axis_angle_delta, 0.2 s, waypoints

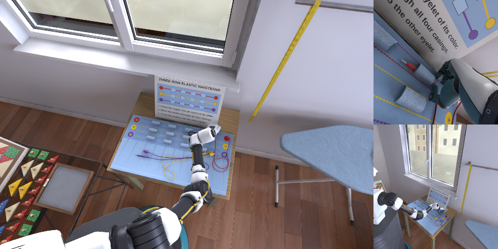R 434 -635 -2, -15 -21 -97, 82 -57 0, 8, tips 17 32 106, 18 66 107, 7 44 74, -10 40 66, -21 39 59. Base. Camera -10 -294 1118, 45 -17 -88, -36 -93 -1

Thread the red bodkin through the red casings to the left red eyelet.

position: 0.0 0.0 0.1; gripper: 0.6; thumb: 0.1 0.0 0.0; index: 0.0 -0.4 -0.1; middle: 0.0 0.0 -0.1; ring: 0.0 0.0 -0.1; little: 0.1 0.0 0.0
base: 0.0 0.0 0.0
